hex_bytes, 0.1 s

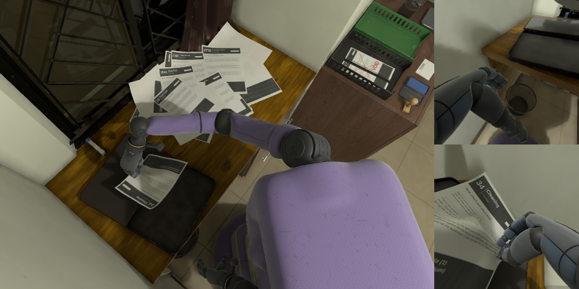R -240 992 316, 0 100 0, -52 0 -86, 0, tips 16 26 106, 26 40 107, 7 40 107. L 54 1103 8, 8 81 59, 94 -25 23, 83, tips 17 11 104, 26 -92 107, 7 -92 107. Camera 1124, 5 92 40, 100 -6 0

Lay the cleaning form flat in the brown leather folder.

885815882800800800FFF800800800800800800800800800800800800800800800000800800800800800800800800800
